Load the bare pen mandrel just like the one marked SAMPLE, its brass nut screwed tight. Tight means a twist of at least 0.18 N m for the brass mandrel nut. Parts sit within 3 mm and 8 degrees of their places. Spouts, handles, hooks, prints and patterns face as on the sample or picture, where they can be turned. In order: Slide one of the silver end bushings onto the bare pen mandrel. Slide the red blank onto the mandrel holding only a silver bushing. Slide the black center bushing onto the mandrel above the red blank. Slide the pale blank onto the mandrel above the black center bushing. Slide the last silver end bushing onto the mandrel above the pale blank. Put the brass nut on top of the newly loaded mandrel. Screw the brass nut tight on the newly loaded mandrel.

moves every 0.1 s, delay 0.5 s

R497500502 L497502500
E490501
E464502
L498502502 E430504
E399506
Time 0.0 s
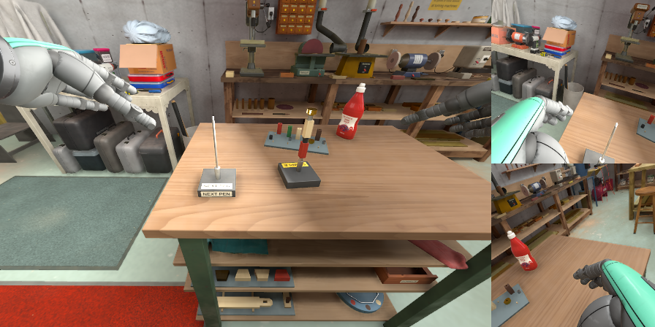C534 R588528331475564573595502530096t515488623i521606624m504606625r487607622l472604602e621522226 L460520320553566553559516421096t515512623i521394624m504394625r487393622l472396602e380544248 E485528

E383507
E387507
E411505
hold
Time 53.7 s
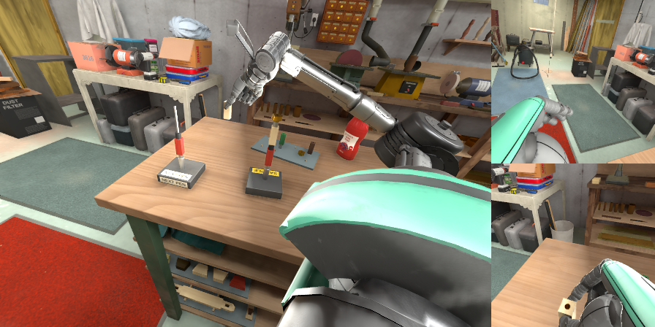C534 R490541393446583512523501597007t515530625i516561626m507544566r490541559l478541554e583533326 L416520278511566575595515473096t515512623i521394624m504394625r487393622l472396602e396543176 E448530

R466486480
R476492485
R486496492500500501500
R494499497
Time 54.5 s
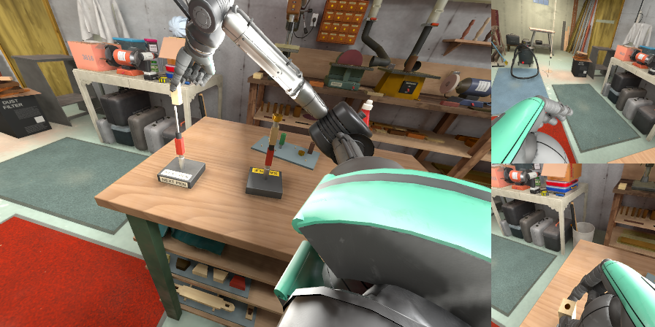C534 R458527375445583507513500599007t515530625i516561626m507544566r490541559l478541554e555535341 L416520278511566575595515473096t515512623i521394624m504394625r487393622l472396602e396542177 E448530

R502504499496498501500
R502505500
R501505500
hold
R500502499
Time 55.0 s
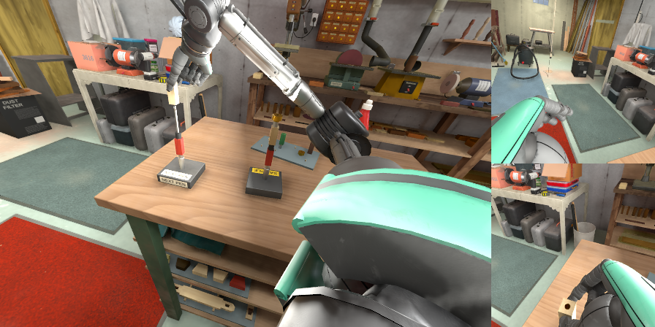C534 R457527374444583507513501599007t515530625i516561626m507544566r490541559l478541554e553535341 L416520278511566575595515473096t515512623i521394624m504394625r487393622l472396602e396543177 E448530

hold
hold
hold
R500498501
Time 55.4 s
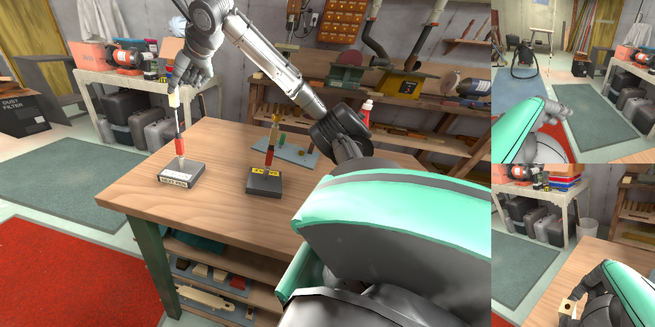C534 R458529374443582503511504599007t515530625i516561626m507544566r490541559l478541554e554535341 L416520278511566575595515473096t515512623i521394624m504394625r487393622l472396602e396543176 E448530

R499494501
R499494501
R499497501
hold
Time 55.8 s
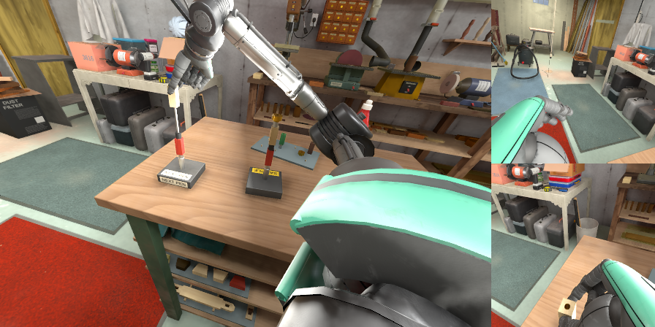C534 R458529374443582503511504599007t515530625i516561626m507544566r490541559l478541554e555536341 L416520278511566575595515473096t515512623i521394624m504394625r487393622l472396602e396543177 E448530

R500501501
R500503500
R500504500
R500504500
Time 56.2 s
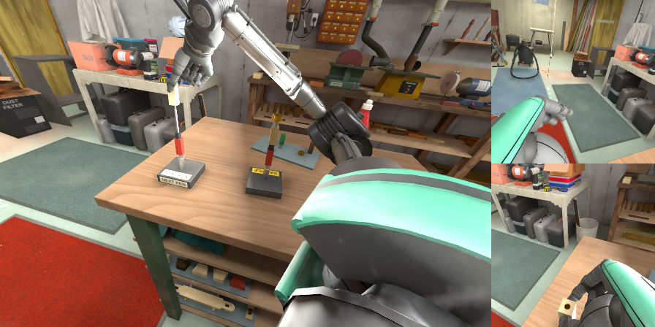C534 R458528374443582503511504599007t515530625i516561626m507544566r490541559l478541554e554535341 L416520278511566575595515473096t515512623i521394624m504394625r487393622l472396602e396542176 E448530

R501503500
hold
hold
hold
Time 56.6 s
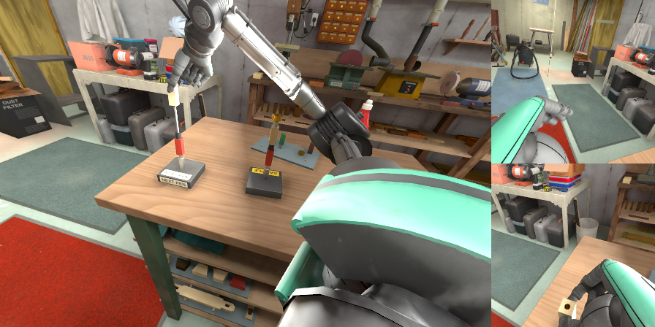C534 R458528375443582503511504599007t515530625i516561626m507544566r490541559l478541554e554535341 L416520278511566575595515473096t515512623i521394624m504394625r487393622l472396602e396543176 E448530

R500502501
R500504502
R499505501t502508498r500501499
R498503499
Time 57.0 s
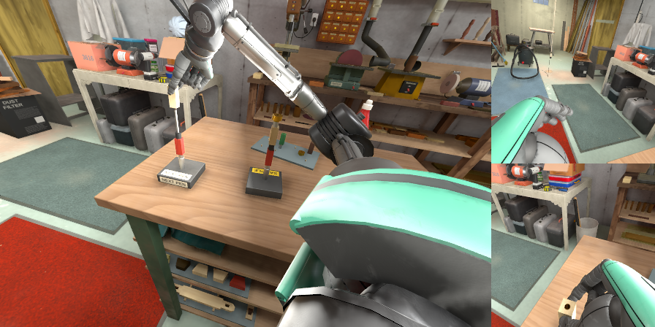C534 R458530375443582503511504599007t515530625i516561626m507544566r490541559l478541554e554536341 L416520278511566575595515473096t515512623i521394624m504394625r487393622l472396602e396543176 E448530

R499501497
R500500496
R502500497
R503500499
R503500501
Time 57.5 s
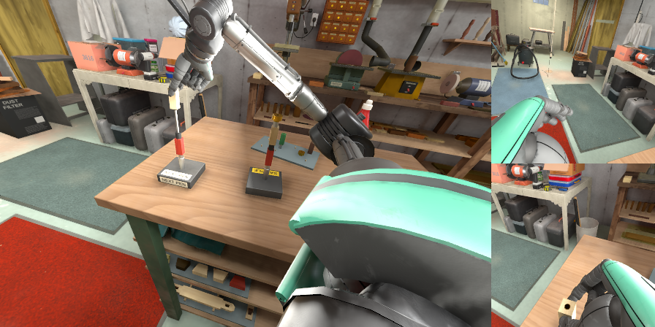C534 R458531375443582503511504599007t515530625i516561626m507544566r490541559l478541554e555536341 L416520278511566575595515473096t515512623i521394624m504394625r487393622l472396602e396543176 E448530

R502500502
R500500502
R498501502
R498502500
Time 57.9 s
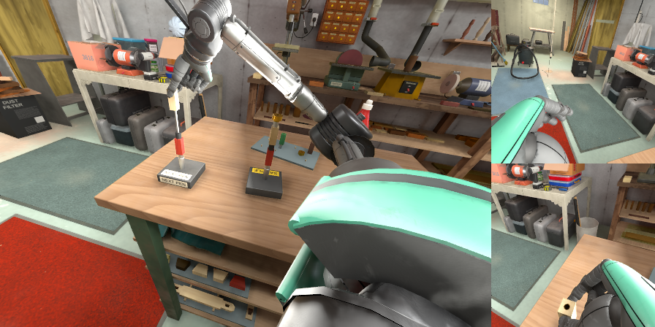C534 R458532374443582503511504599007t516530625i516561626m507544566r490542559l478541554e555536341 L416520278511566575595515473096t515512623i521394624m504394625r487393622l472396602e396542176 E448530

R499503498
R500502498
hold
hold
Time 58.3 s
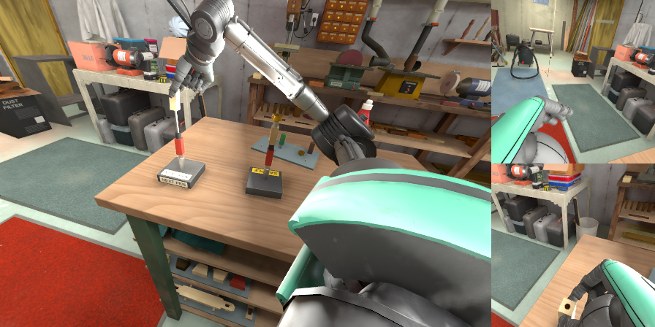C534 R458532375443582503511504599007t516530625i516561626m507544566r490542559l478541554e556536340 L416520278511566575595515473096t515512623i521394624m504394625r487393622l472396602e396543176 E448530

R500509500
R500520500500499500500
R500530500500498500500
R501533500500498500500
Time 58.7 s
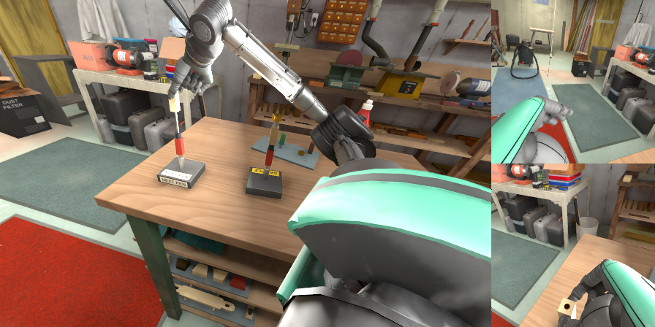C534 R458533375443582503511504599007t516530625i516561626m507544566r490542559l478541554e556536340 L416520278511566575595515473096t515512623i521394624m504394625r487393622l472396602e396542176 E448530

R501528500
R500518499500499500500
hold
R500502500t500508498
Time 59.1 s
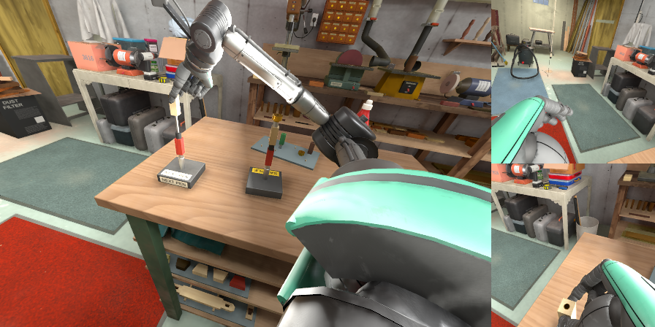C534 R458535375443582503511504599007t516530625i516561626m507544566r490542559l478541554e558537340 L416520278511566575595515473096t515512623i521394624m504394625r487393622l472396602e396543177 E448530

hold
hold
hold
Rt500504499i500496499
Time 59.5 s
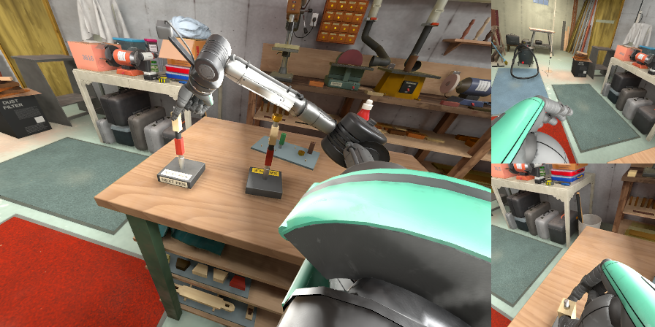C534 R458548375443582502509504600007t516530625i516561626m507544566r490542559l478541554e562539338 L416520278511566575595515473096t515512623i521394624m504394625r487393622l472396602e396542176 E448530

R500500500t501500500i500499500
Rt500499500i500501500
R501499499t500498500i500502500
R506494499t500498500i500502500
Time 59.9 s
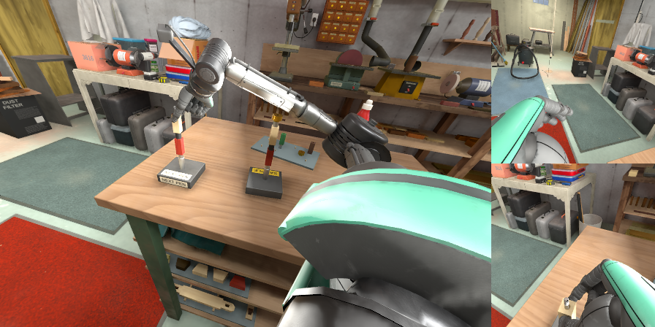C534 R458548375443582501508504600007t516530625i516561626m507544566r490542559l478541554e563539338 L416520278511566575595515473096t515512623i521394624m504394625r487393622l472396602e396543176 E448530

R512489499t500497500i500503500
R518487502t500496500i500507500m500500502r500500502l500500502
R523487505t500498500m500498504
R530487512500502501500i500504499m500498504
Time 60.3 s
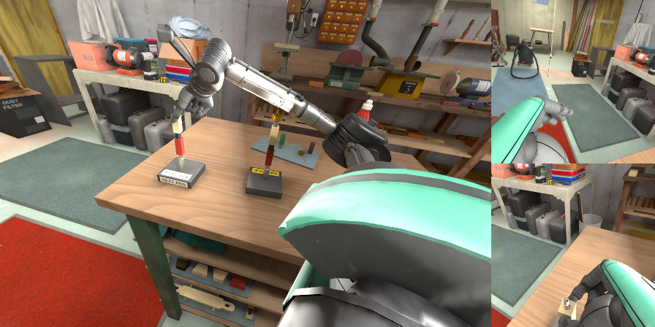C534 R458548375443582501508504600009t516529625i515562626m507544566r490542559l478541554e563539338 L416520278511566575595515473096t515512623i521394624m504394625r487393622l472396602e396543176 E448530

R538489519500505501500m500499504r500500502l500500502
R545492526501509501500
R549493529501511501500m499502504r500500502
R550495530501512501500r500500502l500500501
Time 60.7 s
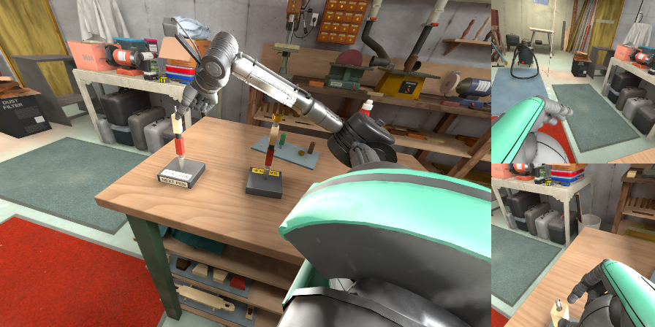C534 R461546374443582501508504600012t515526625i516564626m507544566r490542559l478541554e566538337 L416520278511566575595515473096t515512623i521394624m504394625r487393622l472396602e396542176 E448530

R550498531502513502500m500501502r500500502
R549501531502514502500i499499500e522496481
R549503531502515502500r500499501l501499501
R549505531502515501500r500499501
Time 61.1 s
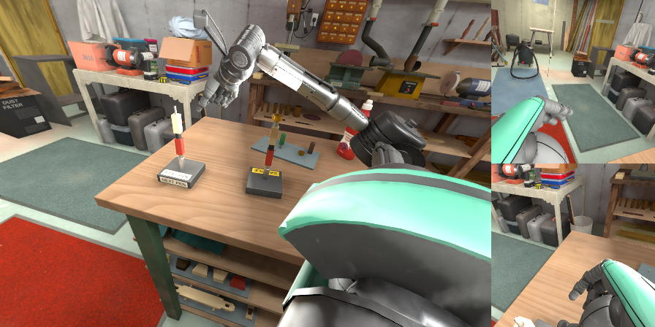C534 R476541382442582505515504599015t515525625i516569625m507542571r490542562l478541557e576535331 L416520278511566575595515473096t515512623i521394624m504394625r487393622l472396602e396543176 E448530

R548509531502516501500
R547512531502516501500r500499501l500499501
R546515531502516502500
R545520530502516502500
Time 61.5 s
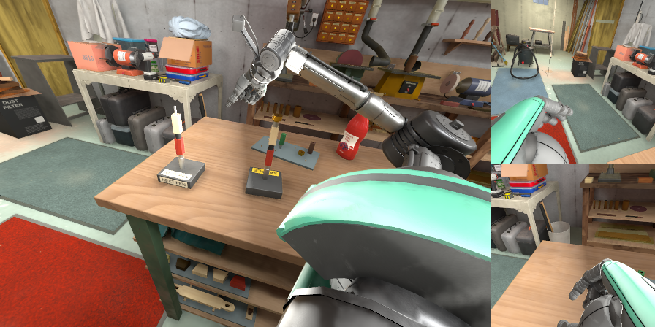C534 R496540395442580517532503595016t515525625i516569625m506543574r490542564l478541557e587531323 L416520278511566575595515473096t515512623i521394624m504394625r487393622l472396602e396543176 E448530

R544524529502516502500l501500501
R542529528502516502500
R539533526502515501500
R534539523502514501500
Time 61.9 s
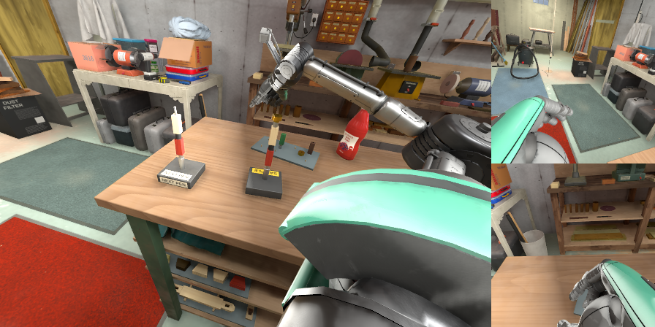C534 R516544408446578532552501586016t515525625i515569625m507543574r490541565l478540559e592530318 L416521278511566575595515473096t515512623i521394624m504394625r487393622l472396602e396543176 E448530

R529544520502514501500
R524550516502513501500
R518553512502511501500
R512549508501509501500
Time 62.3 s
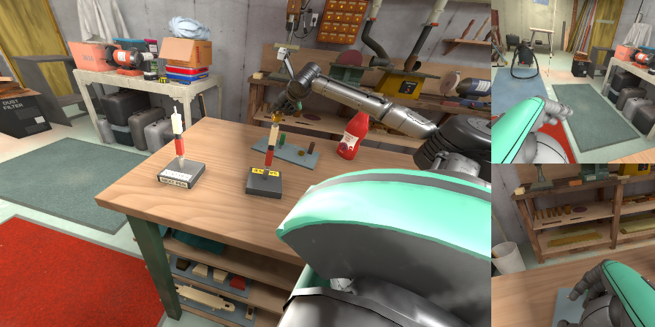C534 R534553421452575545569501572016t515525625i515569625m507543574r490540566l479539560e594529315 L416520278511566575595515473096t515512623i521394624m504394625r487393622l472396602e396543176 E448530

R507543504501507501500
R504532502
R502522500
R500511500
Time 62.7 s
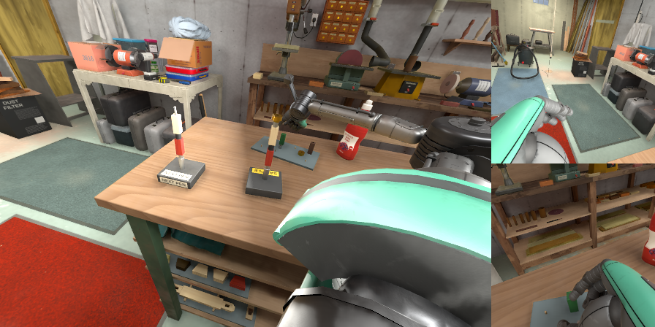C534 R547571430460573555582500558016t515525625i515569625m507543574r490540566l479539560e592529317 L416520278511566575595515473096t515512623i521394624m504394625r487393622l472396602e396543176 E448530

hold
hold
hold
R500504499
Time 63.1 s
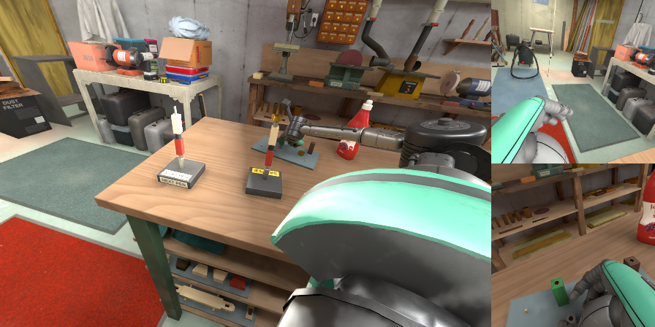C534 R551588432465572560587500550016t515525625i515569625m507543574r490540566l479539560e589532321 L416520278511566575595515473096t515512623i521394624m504394625r487393622l472396602e396543176 E448530

R500510499
R500512499
R500510500
hold
hold
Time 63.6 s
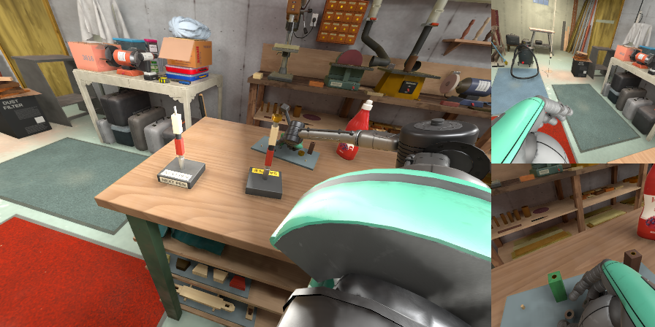C534 R551591432465572560587500550016t515525625i515569625m507543574r490540566l479539560e588532322 L416520278511566575595515473096t515512623i521394624m504394625r487393622l472396602e396543176 E448530

hold
Rt499506499i500496500
hold
Rt500506500i500495500
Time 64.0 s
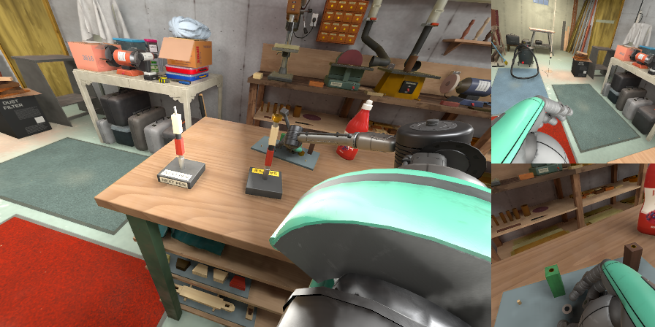C534 R551595432465572560587500550016t515525625i515569625m507543574r490540566l479539560e588533322 L416520278511566575595515473096t515512623i521394624m504394625r487393622l472396602e396543176 E448530

Ri500495500
Rt500503500i500495500
Rt500504500i501495500
Rt500505500i501495500
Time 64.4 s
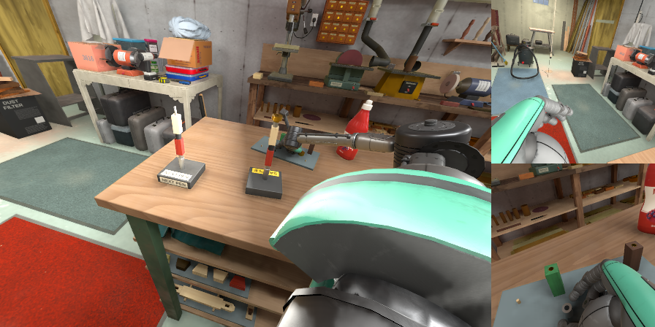C534 R551596432465572560587500550013t515527624i515567625m507543574r490540566l479539560e587533323 L416520278511566575595515473096t515512623i521394624m504394625r487393622l472396602e396543176 E448530

R500500500i501495500
Rt500502499i500498499
Rt500505498i501494498m500500498r500500498l500500498
Rt500504498i500496498m500500497r500500497
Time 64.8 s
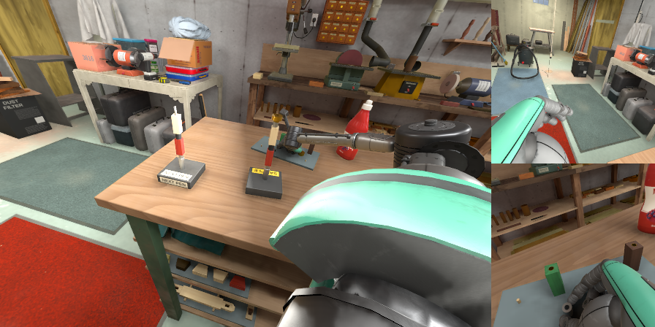C534 R551596432465572560587500550005t515532624i515562625m507543574r490540566l479539560e587533323 L416520278511566575595515473096t515512623i521394624m504394625r487393622l472396602e396543176 E448530

Rt500505499i501495499l500500497
Rm500500497r500500497
Rm500500497r500501498l500501498
hold
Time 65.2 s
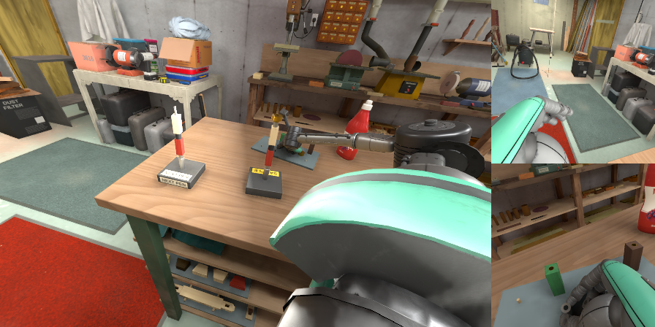C534 R551596432465572560587500550002t516534625i516559626m507543574r490540566l479539560e587533323 L416520278511566575595515473096t515512623i521394624m504394625r487393622l472396602e396543176 E448530

R500499500
R500492500
R500482500
R499467499500499500500
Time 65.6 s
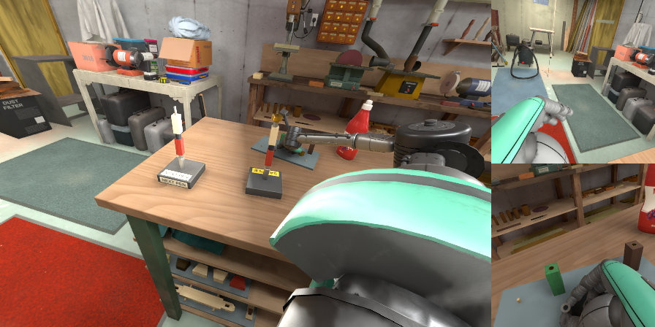C534 R551596432465572560587500550002t516534624i516559626m507544571r490540563l479539557e587533323 L416520278511566575595515473096t515512623i521394624m504394625r487393622l472396602e396543176 E448530

R497456497500498500500e510497489
R492448495500496500500
R488446492500493500500
R481448489500491500500
R477450486500491500500
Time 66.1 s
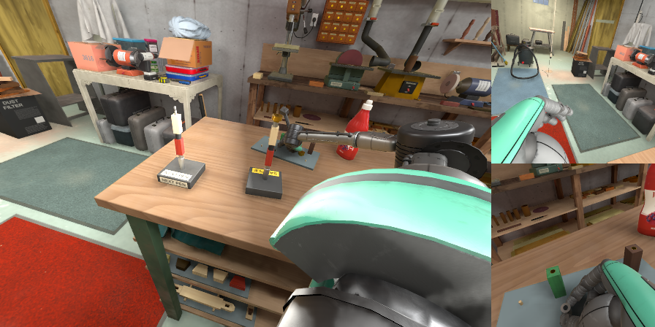C534 R551593432465572560587500550002t515534625i516559626m507544569r490541561l478540556e588532322 L416520278511566575595515473096t515512623i521394624m504394625r487393622l472396602e396543176 E448530

R471454482500490500500
R468458480500489500500
R463463477500489500500
R461467476500489501500
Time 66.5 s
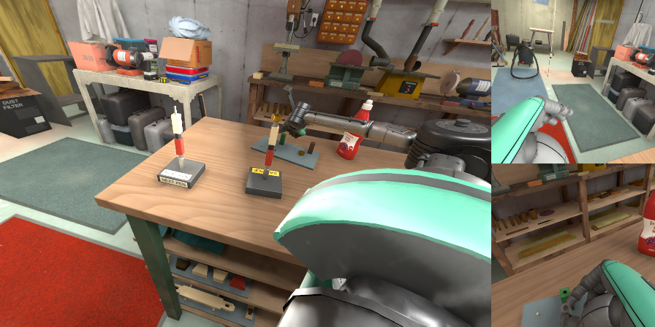C534 R548573430462572558584500554002t515534625i516559626m507544569r490541561l478540556e592530318 L416520278511566575595515473096t515512623i521394624m504394625r487393622l472396602e396543176 E448530

R458471475500488501500
R457474474500487500500
R455478473500487500500
R455481472500488500500
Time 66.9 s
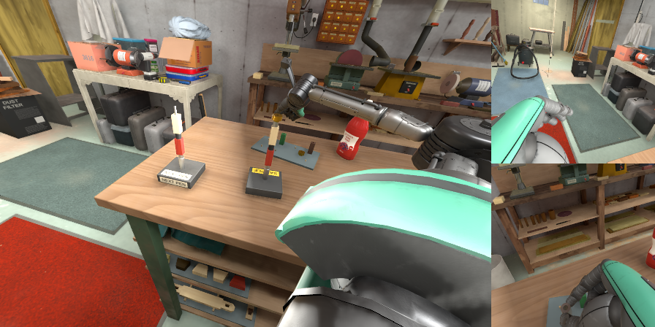C534 R537554423455572552576501565002t515534625i516559626m507544569r490541561l478540556e593529316 L416520278511566575595515473096t515512623i521394624m504394625r487393622l472396602e396543177 E448530

R454484472500488500500
R453485471500488500500t501505499i500496499r500500499l501500499
R453488471500488500500
R452491471500489501500
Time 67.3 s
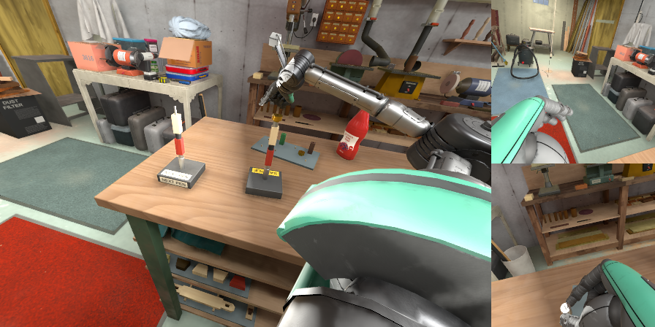C534 R520542413446572544564501577002t515534625i516559626m507544569r490541561l478540556e592529317 L416520278511566575595515473096t515512623i521394624m504394625r487393622l472396602e396543177 E448530

R452494471499489501500
R452495471499490500500
R452498470500490500500
R452501470500491500500
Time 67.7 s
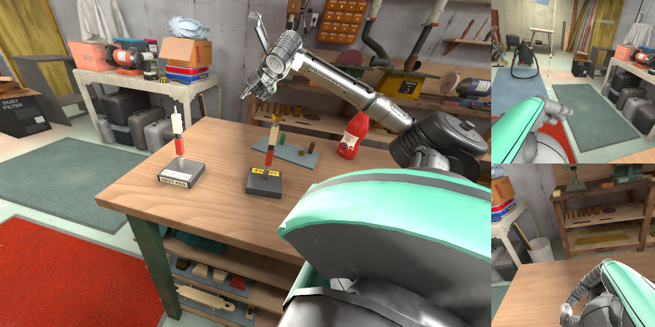C534 R501535401440572534550500586002t515534625i516559626m507544569r490541561l479540556e587531323 L416520278511566575595515473096t515512623i521394624m504394625r487393622l472396602e396543177 E448530

R455504472500493500500e468506517
R460506476500495501500e472504513
R471509482
R483510489
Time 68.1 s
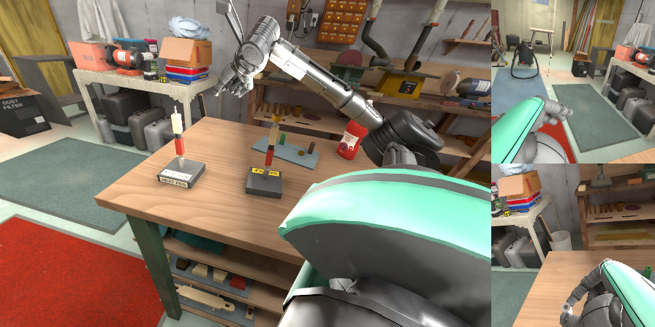C534 R481532389435572525537501593002t516535625i516559626m507544569r490541561l479540555e577534331 L416520278511566575595515473096t515512623i521394624m504394625r487393622l472396602e396542177 E448530

R493507495
hold
hold
hold
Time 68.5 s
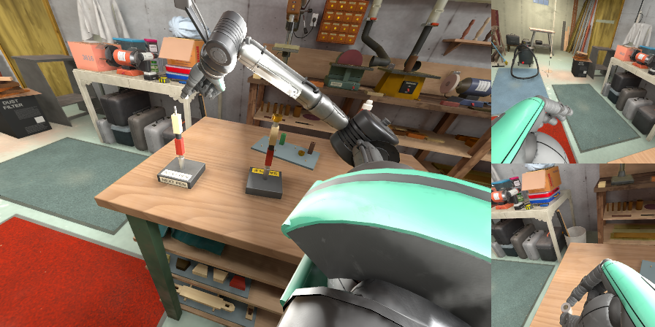C534 R463533377433572518527501596002t516535625i516559626m507544569r490541561l479540555e565537337 L416520278511566575595515473096t515512623i521394624m504394625r487393622l472396602e396543176 E448530

hold
R501502500
R501504500500500499500
R500506500
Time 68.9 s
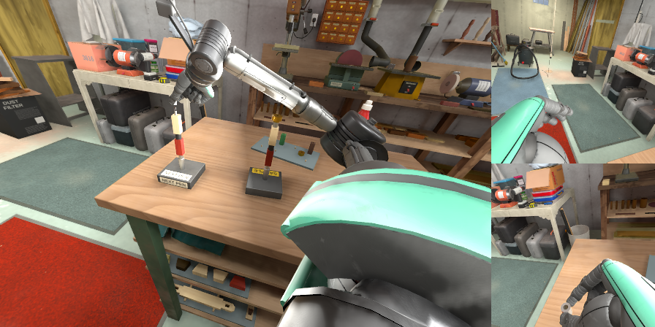C534 R458536374433572518526501596002t516535625i516559626m507544569r490541561l479540555e561538339 L416521278511566575595515473096t515512623i521394624m504394625r487393622l472396602e396543176 E448530

R500506500
R500507500
R500506500
R500504499
hold
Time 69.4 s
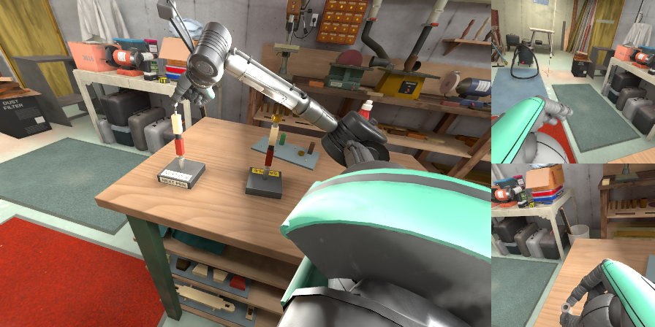C534 R458537374433572518526501596002t516535625i516559626m507544569r490541561l479540555e562538339 L416521278511566575595515473096t515512623i521394624m504394625r487393622l472396602e396543176 E448530

hold
hold
R500505500
R500510500
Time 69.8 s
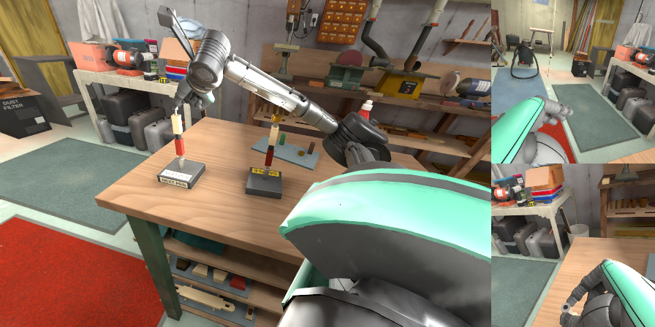C534 R458540374433572518526501596002t516534625i516559626m507544569r490541561l479540555e563539338 L416521278511566575595515473096t515512623i521394624m504394625r487393622l472396602e396543176 E448530

R500511500
R501508500
hold
hold
hold
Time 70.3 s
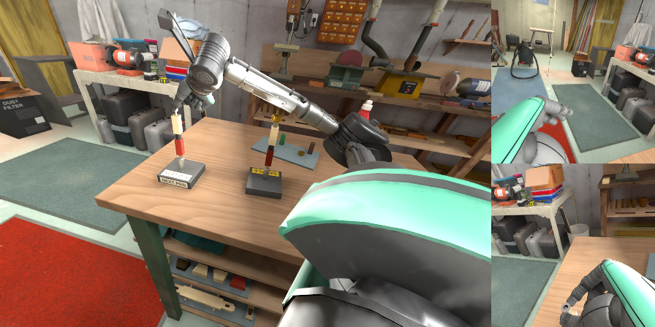C534 R458542374433572518526501596002t516534625i516559626m507544569r490541561l479540555e563539338 L416521278511566575595515473096t515512623i521394624m504394625r487393622l472396602e396543176 E448530

Rt500503499
Rt500501500i500499500
R500499500t500499500i500501500
Rt500499500i500502500
